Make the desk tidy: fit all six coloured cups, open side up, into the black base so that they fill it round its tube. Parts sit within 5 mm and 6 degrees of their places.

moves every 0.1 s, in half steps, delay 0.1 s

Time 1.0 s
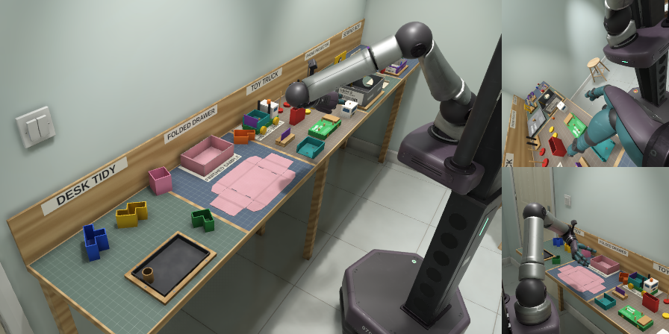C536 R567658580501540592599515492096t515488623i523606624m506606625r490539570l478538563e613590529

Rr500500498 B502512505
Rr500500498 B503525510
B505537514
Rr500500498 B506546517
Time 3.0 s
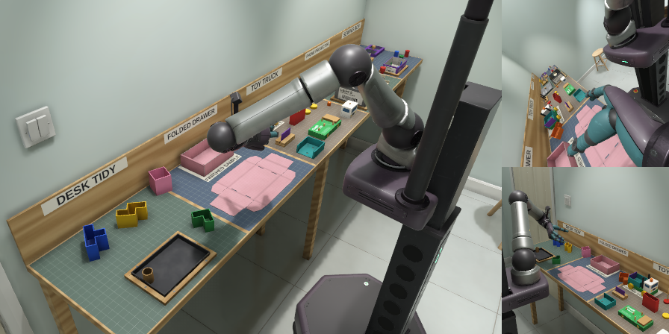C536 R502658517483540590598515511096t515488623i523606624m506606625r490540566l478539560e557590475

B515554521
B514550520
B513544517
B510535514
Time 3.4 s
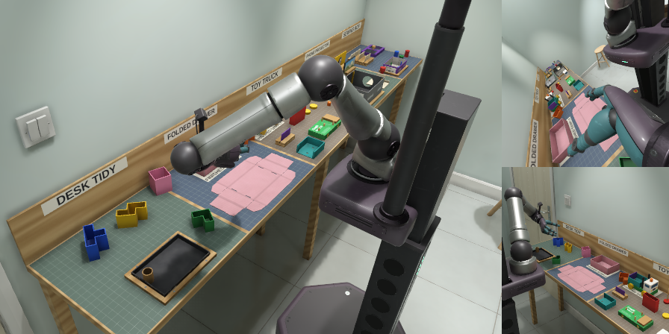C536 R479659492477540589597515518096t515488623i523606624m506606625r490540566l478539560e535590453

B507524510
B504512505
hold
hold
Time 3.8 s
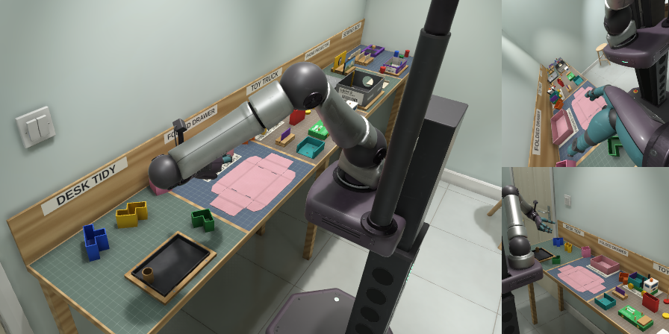C536 R472658483475540588597515521096t515488623i523606624m506606625r490540566l478539560e530590447

hold
hold
hold
hold
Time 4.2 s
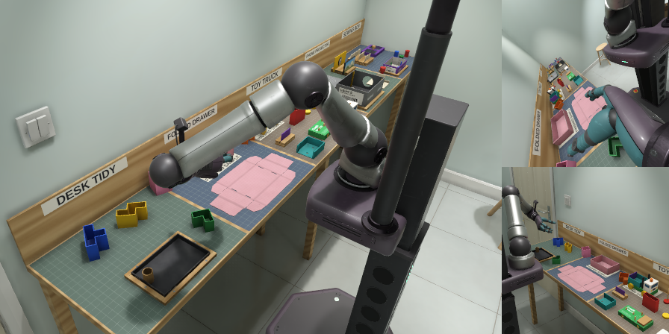C536 R472658483475540588597515521096t515488623i523606624m506606625r490540566l478539560e530590447

hold
R504502501t500501500i500499500m500499500
R501516504496494499500t500512501i500485501m500488500
R498534507489484497500
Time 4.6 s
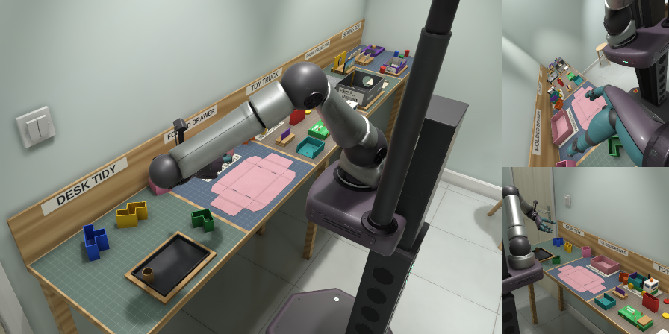C536 R472659483474541588597515521096t515491624i523601625m506603625r490540566l478539560e530590447

R498544510478466491500t500514501i501487500m500488500
R498548513468450487500t500511500i501489500m500488500
R501546516461436480500t500512500i500489500m500488500
R501546516457428472500t500506500i500495500m500489500
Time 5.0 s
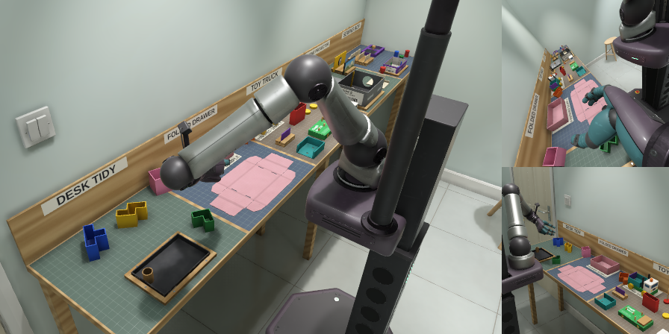C536 R470667485459555573590513541062t515508624i524583625m506586625r490540566l478539560e534585451

R500546517457424467500t500504500i500496500m500495500
R496548515458424463500t500504500m500496500e541452560
R496548515462422458500
R493548515467422454500t500502500i500498500r500500499l501500499
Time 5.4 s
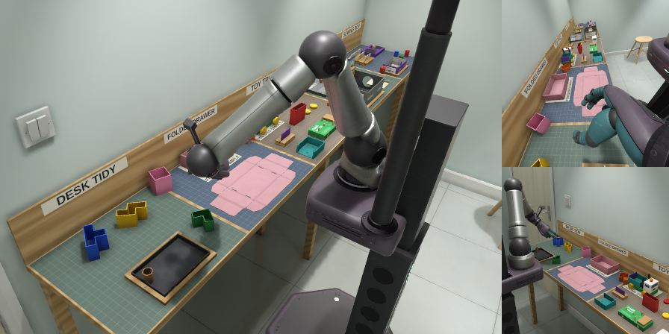C536 R469676486449577537568511572051t515513624i524579625m506579625r490540566l478539560e541576461

R493548515474422450500t500506499i500496499m500496499r500500497l501500498
R490548515480422447500t500501500i500501500m501500500r501500500l501500500
R487550513485422447500i500502500m500501500r500500501
R487550513490422446500l500500501
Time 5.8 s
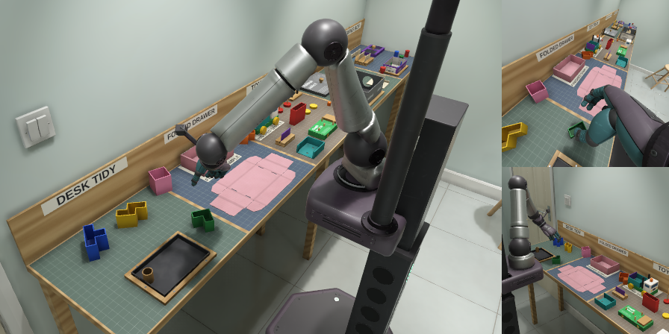C536 R468685487464593507534507594048t515515624i524579625m506578625r490540566l479539559e540574470

R486552511497422445500m500501500
R484552510502422445500e454524519
R484554507509422446500
R486556505514426451500
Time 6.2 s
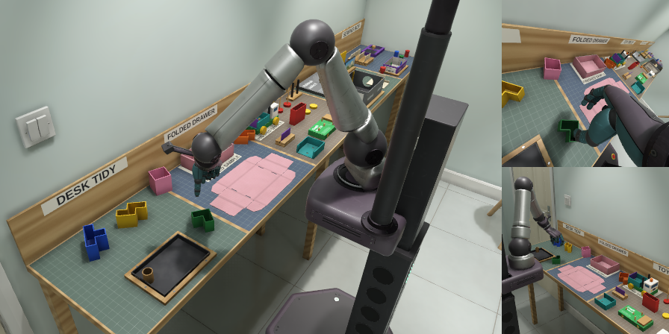C536 R466694488494600497493502600050t515515624i524579625m506579625r490540566l479539560e534578474

R490564504512442461500
R493568504510458473500
R497560503507476485500
R500544503
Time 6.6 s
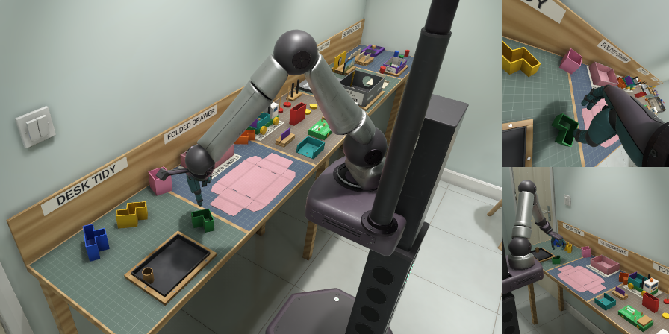C536 R465704489512599504466500594050t515515624i524579625m506579625r490540566l479539560e525584474

R501524501
hold
hold
R503500500
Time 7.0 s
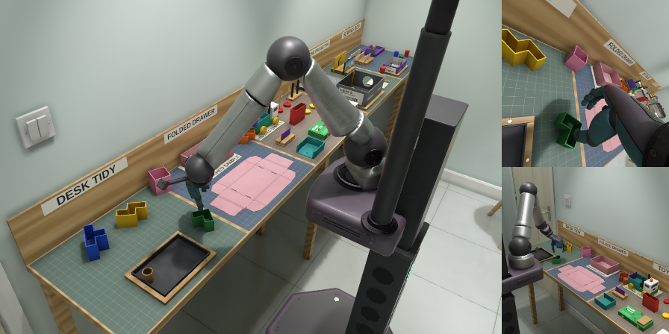C536 R465708489513599505464500593050t515515624i524579625m506579625r490540566l479539560e523586473

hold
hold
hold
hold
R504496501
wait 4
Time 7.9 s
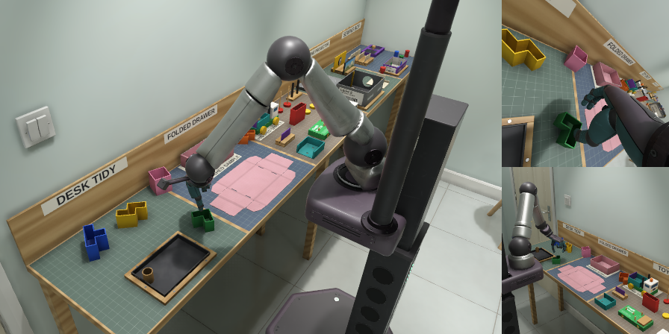C536 R465707489513599505464500593050t515515624i524579625m506579625r490540566l479539560e523586473

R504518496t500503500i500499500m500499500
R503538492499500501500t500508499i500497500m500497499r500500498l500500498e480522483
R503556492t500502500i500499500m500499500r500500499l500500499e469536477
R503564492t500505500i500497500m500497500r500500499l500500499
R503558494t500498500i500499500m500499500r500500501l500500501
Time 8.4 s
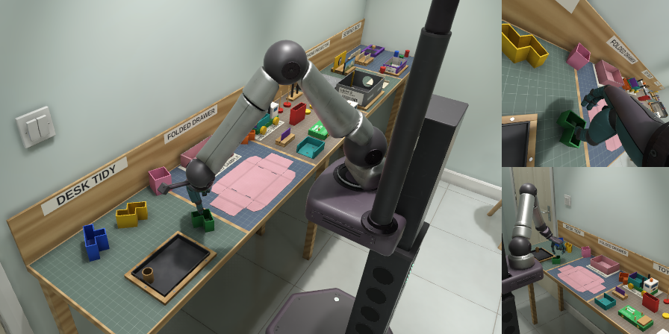C536 R465714488513599505464500593043t515519624i524578625m506578625r490540565l479539559e520590470

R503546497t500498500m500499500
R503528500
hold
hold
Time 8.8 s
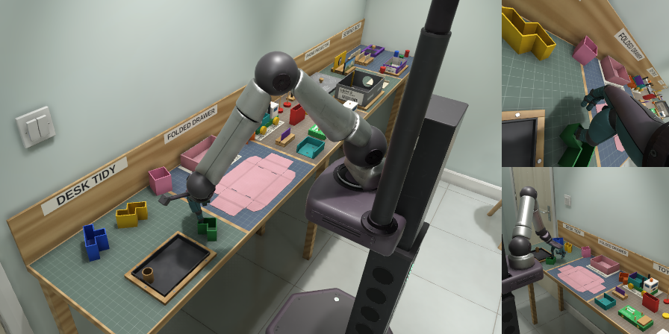C536 R465721487513599505464500593044t515518624i524577625m506576625r490540566l478539559e516594469

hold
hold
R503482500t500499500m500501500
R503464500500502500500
